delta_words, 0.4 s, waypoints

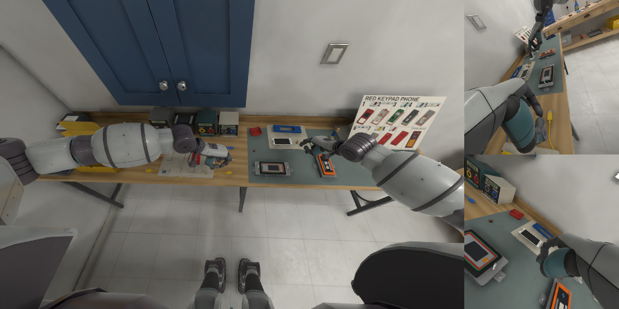R 404 662 436, 0 100 -1, -14 1 99, 0, tips 44 96 117, 40 136 150, 7 50 80. L -58 661 375, 4 100 -9, -91 0 -41, 0, tips 24 -45 133, 27 -70 136, 9 -54 88. Base. Head 2 56. Camera 758, 0 83 56, 100 0 0

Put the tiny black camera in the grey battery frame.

R right 0 open 1t500500500i500499500m500500500 L right 0 open 1t500499499i500502499m500500500 B504487496 E499500
